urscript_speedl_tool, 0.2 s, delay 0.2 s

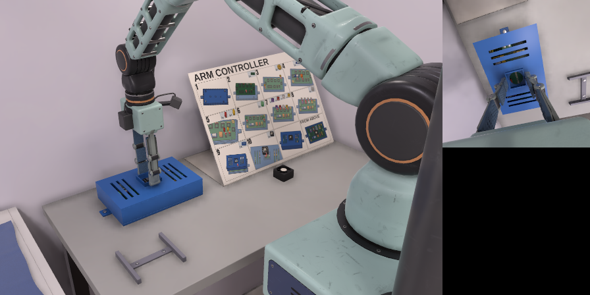R -183 526 921, 0 100 1, 59 1 -80, 46. Base. Camera 598, -1 45 89, 100 1 0

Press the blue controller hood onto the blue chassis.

speedl(in_tool([0.000, 0.001, -0.008, 0.00, 0.00, 0.00]), a=5)
rq_move(188)
set_base([0.000, 0.000, 0.00])
